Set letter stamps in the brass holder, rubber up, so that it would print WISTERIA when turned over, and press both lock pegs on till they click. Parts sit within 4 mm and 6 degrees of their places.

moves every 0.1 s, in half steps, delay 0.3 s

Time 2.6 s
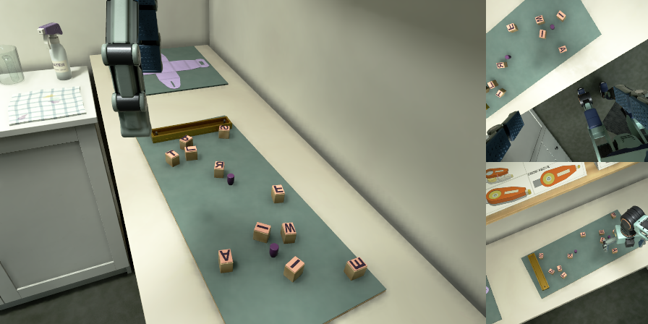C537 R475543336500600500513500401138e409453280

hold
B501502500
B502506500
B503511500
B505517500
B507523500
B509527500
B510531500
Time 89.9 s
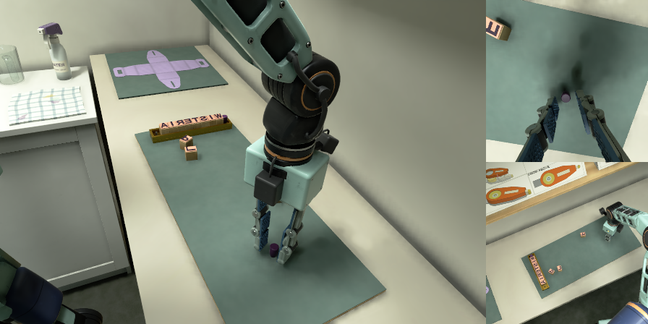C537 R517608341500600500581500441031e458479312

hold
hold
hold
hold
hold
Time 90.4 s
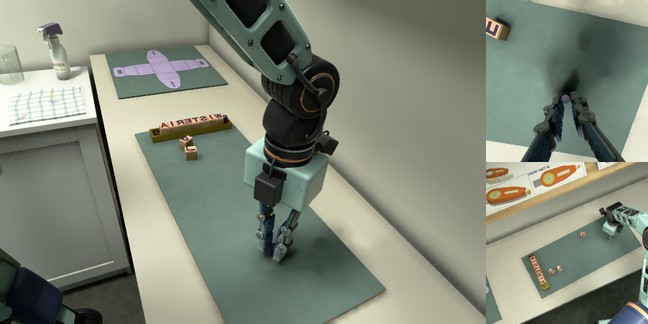C537 R517608341500600500581500441014e458479312

hold
R500492500
R500482500
R500470500
R499462501
R492456512500502500500
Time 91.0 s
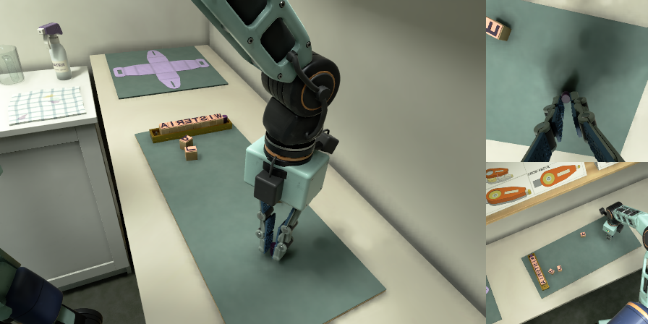C537 R517607341500600500581500441013e458479312

R482458524500504500500
R463462548500508500500
R446470570500512500500
R433480588499514501500
R424490598500516503500
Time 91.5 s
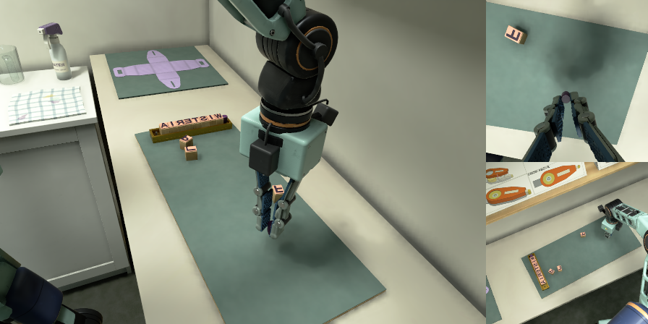C537 R513596346500600500579500439013e451471315

R424498598501518501500
R424500598500518500500
R421500601500518500500
R421500601501518501500
R424500598501516501500
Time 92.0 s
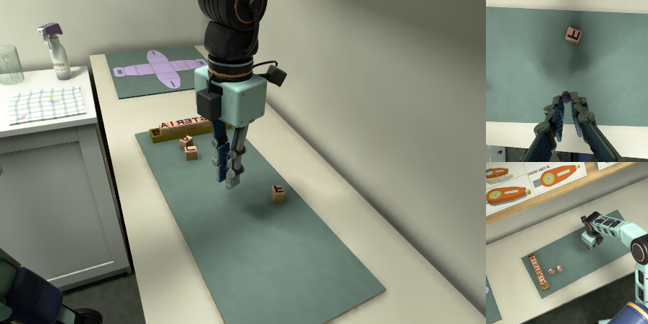C537 R493593372500600500569500427013e442465329

R424500598501516501500
R423500603500518500500
R421502601500518500500
R424506598501518501500
R425510597503516500500e489516555
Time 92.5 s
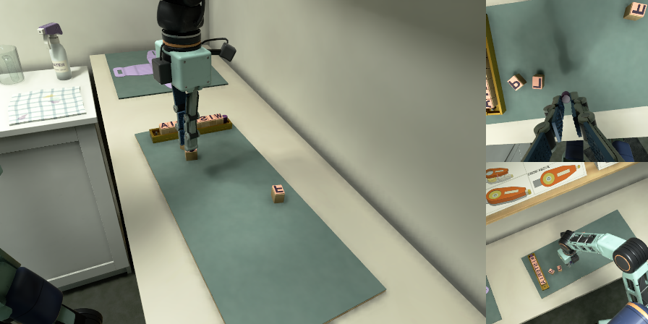C537 R472593399500600500556500417013e436464344

R432516589503516500500
R444522573501512501500
R463518548501508501500
R482510527
R495504509503502500500
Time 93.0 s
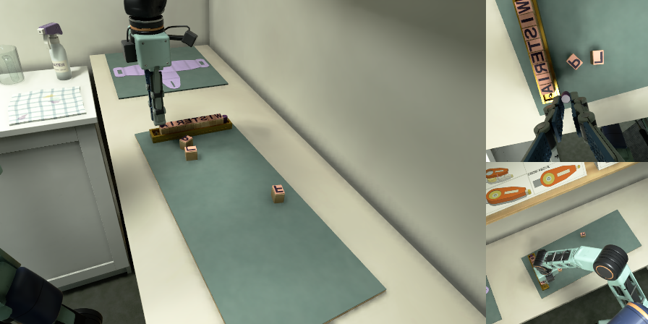C537 R453597423500600500543500410013e432469360

hold
R500500500
hold
hold
R499504499
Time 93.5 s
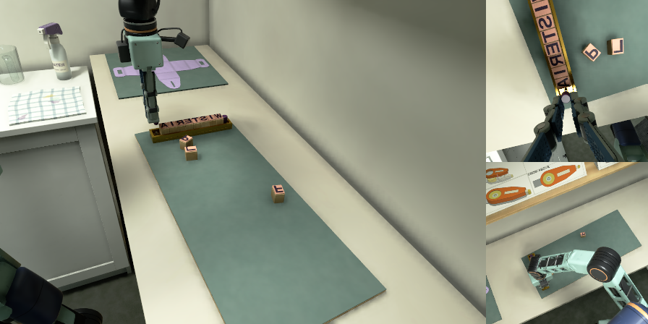C537 R450598427500600501541501409013e432470363

R497510500
R497516500
R499520499
R501518499
R500514500
R500510500
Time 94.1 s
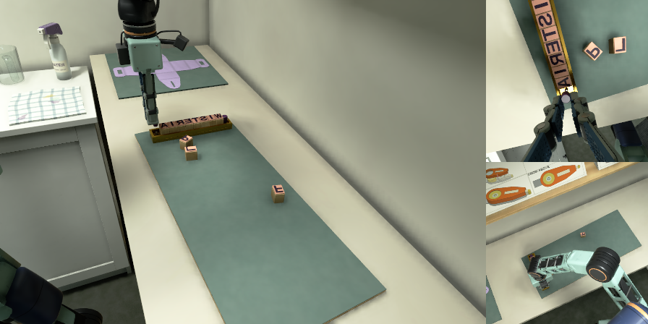C537 R450600427500600501541501409013e432471364

R500510500
R500512500
R500512500
R500514500
R500518500
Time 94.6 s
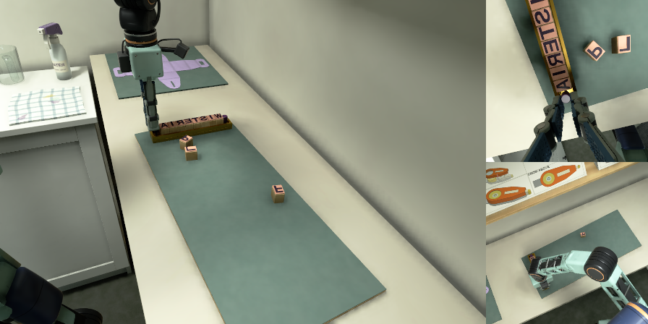C537 R450604427500600501541501409013e433473365

R500520500
R500520500
R500514500
R500514500
hold
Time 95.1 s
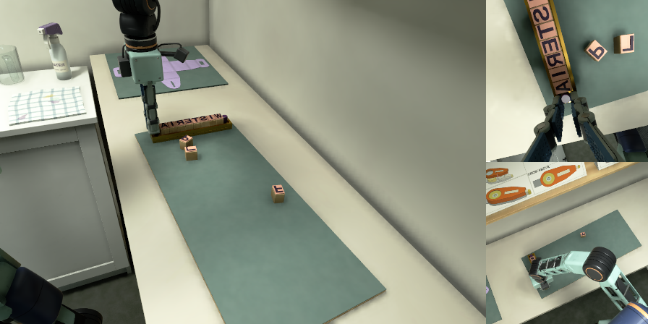C537 R450607427500600501541501409013e434474367

hold
R500508500
R500504500
R500500500
R500496500
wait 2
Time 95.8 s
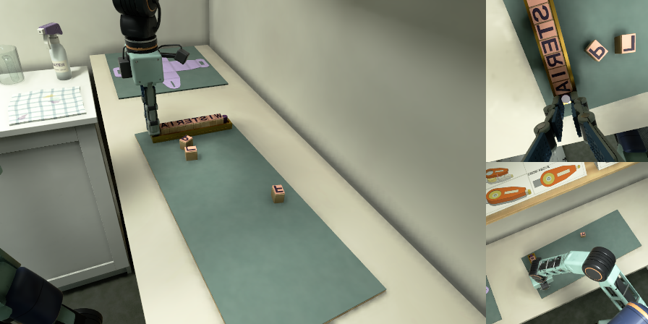C537 R450607427500600501541501409013e434474366

R500498500
R500500500500500500518
hold
hold
hold
hold
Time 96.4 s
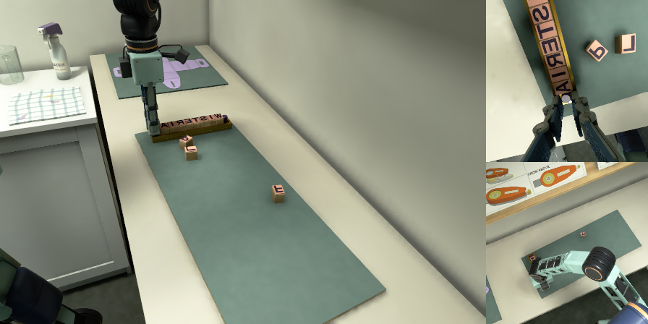C537 R450606427500600501541501409020e434474366

R500492500
R500484500
R499470499
R499460499500500500528
R497452497
R496446499
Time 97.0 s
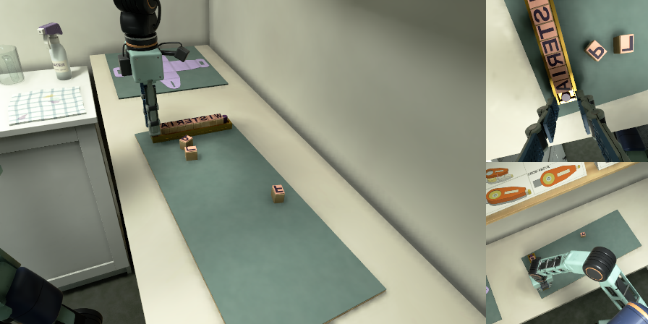C537 R450604427500600501541501409031e433472365

R494444498
R493444496
R491450495
R491456495
R491470495
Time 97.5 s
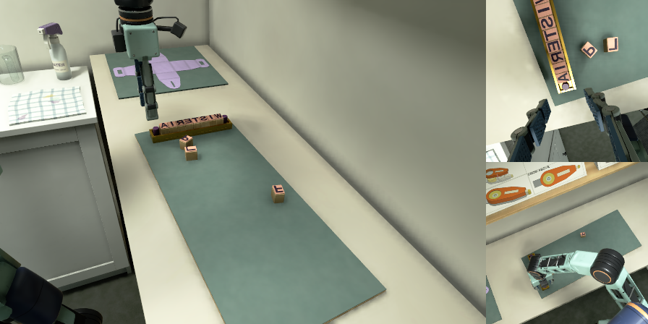C537 R448590426500600501541501409059e427465358

R491480495
R491492495
R493500496
hold
hold
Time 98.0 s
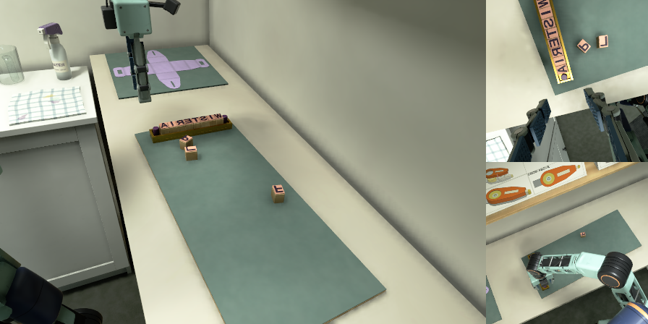C537 R446581425500600501541501409059e424462354

R499500499
hold
R500500500
hold
hold
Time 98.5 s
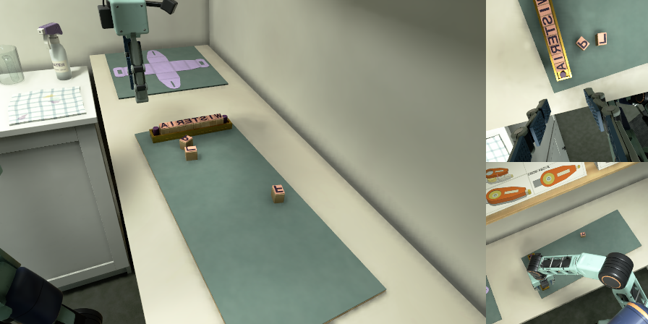C537 R445581424500600501541501409059e424461354

hold
hold
hold
hold
hold
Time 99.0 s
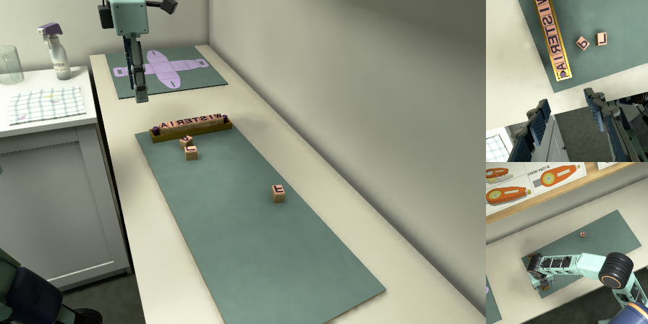C537 R445581424500600501541501409059e424461354

hold
hold
hold
hold
hold
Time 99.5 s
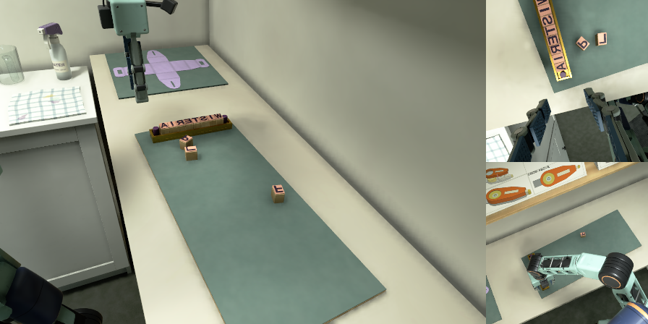C537 R445581424500600501541501409059e424461354

done
